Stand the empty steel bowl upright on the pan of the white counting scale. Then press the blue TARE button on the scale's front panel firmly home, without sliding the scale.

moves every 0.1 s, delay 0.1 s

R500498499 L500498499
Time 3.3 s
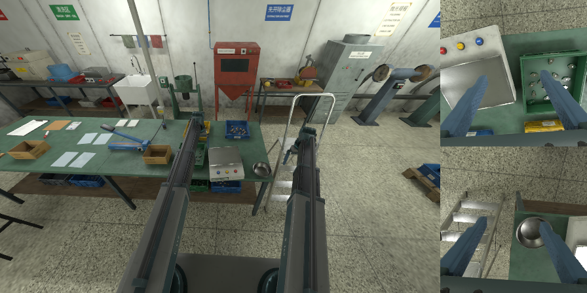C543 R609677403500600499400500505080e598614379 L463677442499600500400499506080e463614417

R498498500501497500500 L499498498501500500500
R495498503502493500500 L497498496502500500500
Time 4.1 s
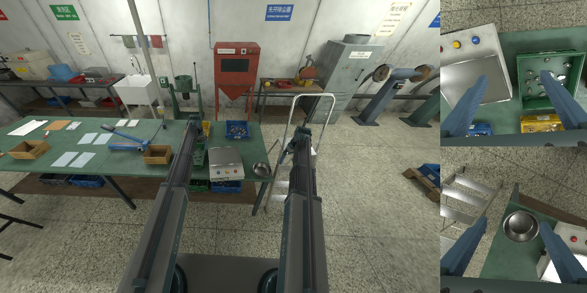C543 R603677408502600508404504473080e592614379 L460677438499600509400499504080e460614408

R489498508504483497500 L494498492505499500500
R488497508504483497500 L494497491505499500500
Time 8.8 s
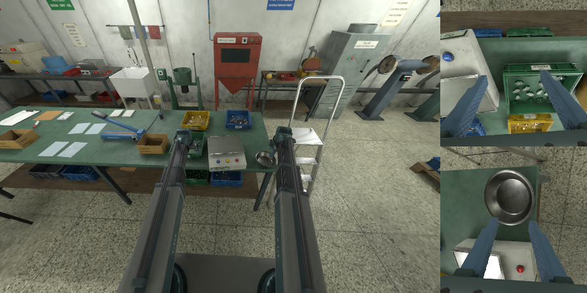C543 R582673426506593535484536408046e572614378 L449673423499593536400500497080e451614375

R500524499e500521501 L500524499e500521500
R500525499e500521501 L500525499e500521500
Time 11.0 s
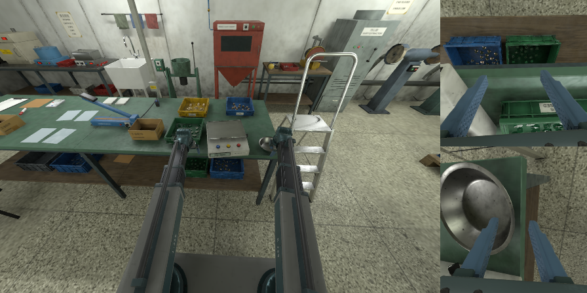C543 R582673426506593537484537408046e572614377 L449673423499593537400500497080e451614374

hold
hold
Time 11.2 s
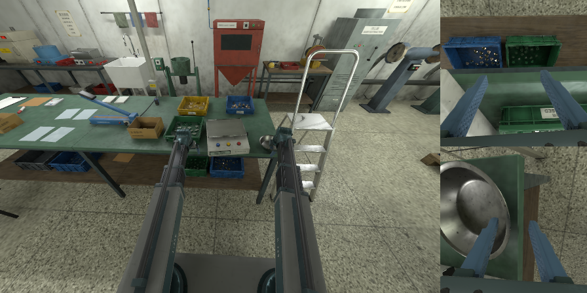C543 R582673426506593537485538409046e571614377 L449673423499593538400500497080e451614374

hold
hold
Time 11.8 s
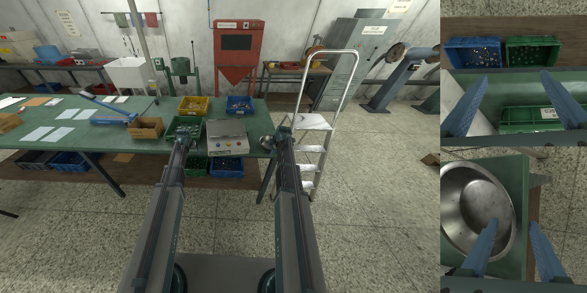C543 R582673429506593537484538409046e572614380 L449673423499593538400500497080e451614374

hold
hold
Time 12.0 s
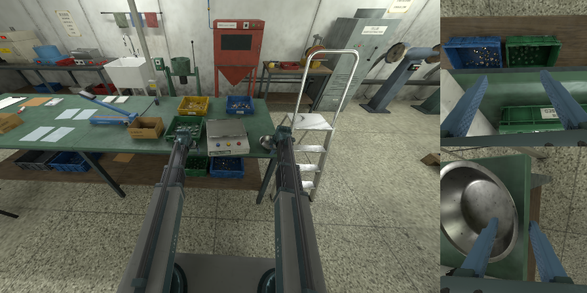C543 R582673429506593537484538409040e572614380 L449673423499593538400500497080e451614374

R500498499500500500467
hold
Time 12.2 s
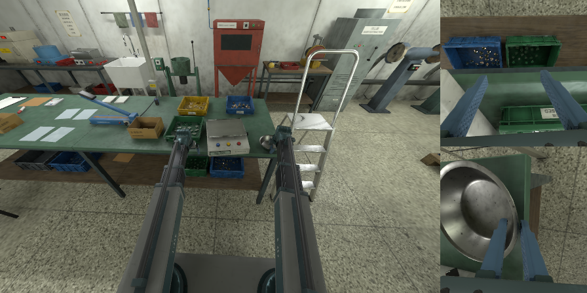C543 R582673429506593537484538409012e572614380 L449673423499593538400500497080e451614374

hold
hold
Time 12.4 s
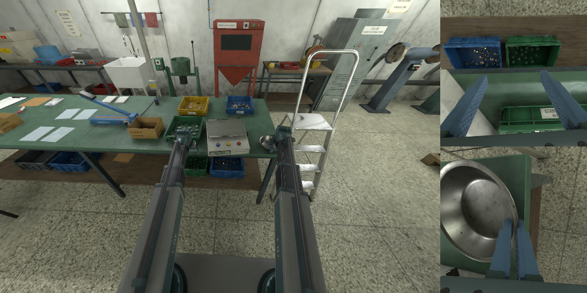C543 R582673429507592538485538409006e572614380 L449673423499593538400500497080e451614374

hold
R500497499 L500496499
R500492499e500493501 L500491499e500493500
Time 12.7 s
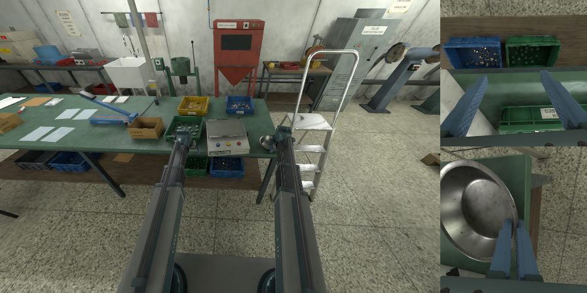C543 R582673429507592538485538409006e572614380 L449673423499593538400500497080e451614374

R500484499e500486501 L500484499e500486501
R500477499e500481499 L500478499e500481500
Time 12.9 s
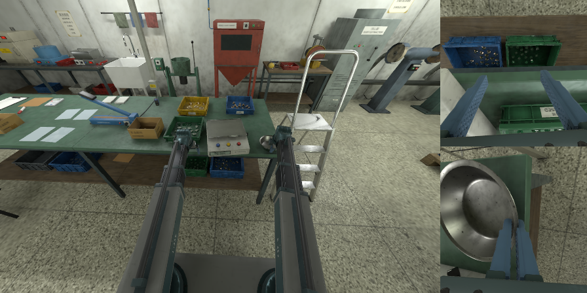C543 R582673429506593537485538409005e572613380 L449673423499593538400500497080e451613373

R499472499e499478497 L500472499e500478498
R500469499e499478495 L500470499e500478496
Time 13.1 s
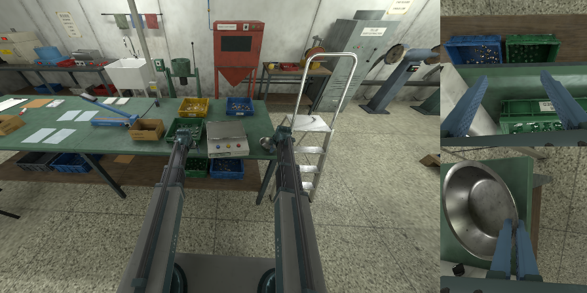C543 R582673429506593537484538409005e572614380 L449673423499593538400500497080e451614373

R500470499500500500500e499479496 L500471499e500479498
R500470499e499479498 L500471500e500479499
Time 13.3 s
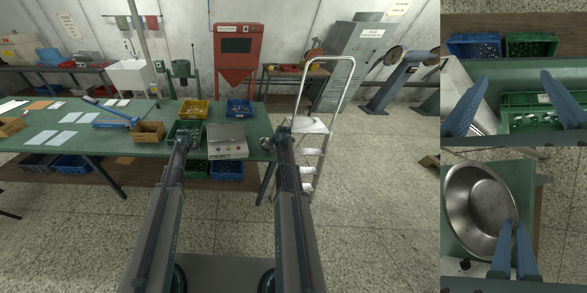C543 R582673429507592538485539409005e572614379 L449672422499592539400500497080e451614373

R500471499e499479499 L500472500e500479500
R500471499e499479499 L500472499e500479500
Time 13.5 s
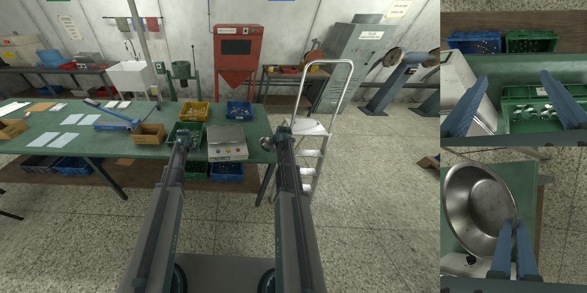C543 R582672428507592539485539409005e572614379 L449672423499592539400500497080e451614372

R500472499e500479500 L500472499e499479500
R500473499e500479501 L499474499e499479501
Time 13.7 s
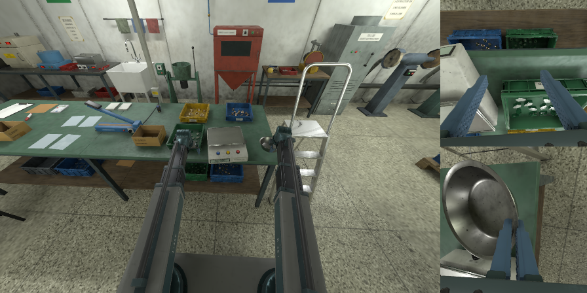C543 R582672428507592539485539409005e572613379 L449672423499592539400500497080e451613373

R499477500e500479504 L499478499e499479504
R499485500e500486504 L500486499e500486504
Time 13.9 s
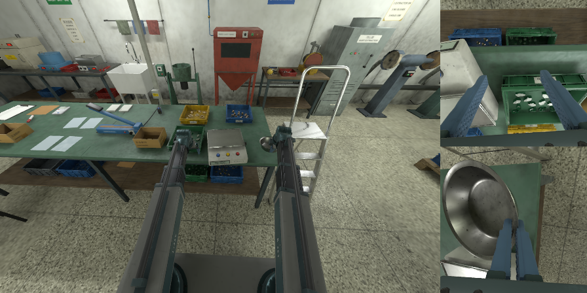C543 R582672428507592538485539409005e572614379 L449672423499592539400500497080e451614373

R500494499
hold
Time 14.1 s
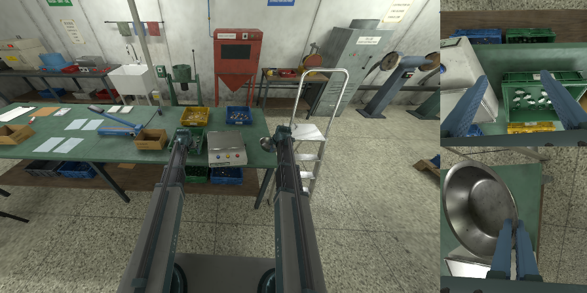C543 R582673429506593537484538409005e572614380 L449673423499593538400500497080e451614374

hold
hold
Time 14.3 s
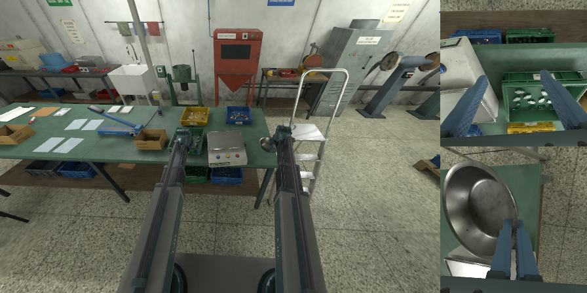C543 R582673428506593537484538409005e572614380 L449673423499593537400500497080e451614374

R488497504502499500500
R476495509503498500500
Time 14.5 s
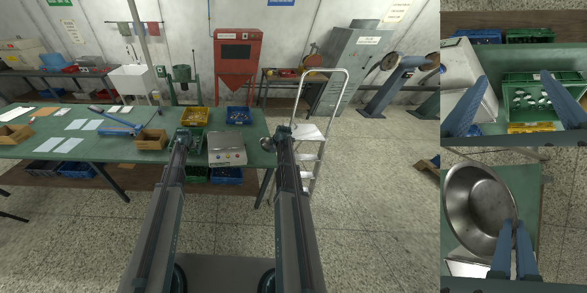C543 R582673428506593537484538409005e572614380 L449673423499593537400500497080e451614374

R464495514504496499500
R456494518504495500500
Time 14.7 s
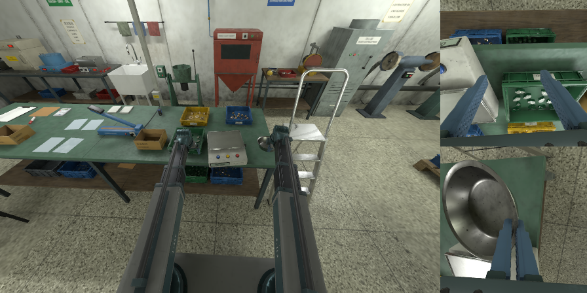C543 R577672431506592539486539409005e568614381 L449673423499593538400500497080e451614374

R452495519504495500500
R452496518503495500500
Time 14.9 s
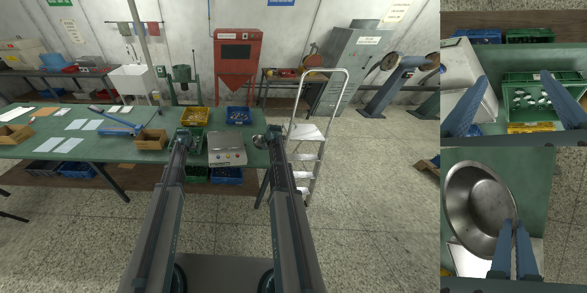C543 R567672435505591542490542410005e560614383 L449673423499593538400500497080e451614374

R453497518502495500500
R453497518501495500500
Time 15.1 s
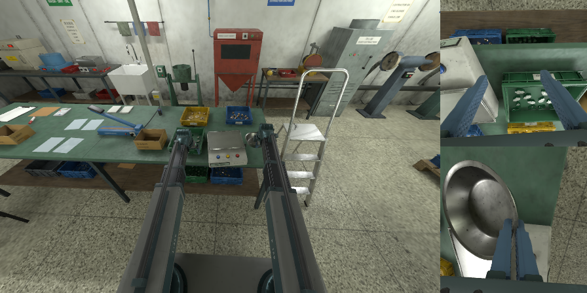C543 R554671440503590544494544410005e548614388 L449673423499593538400500497080e451614374

R452497518501495500500
R452497518501495500500
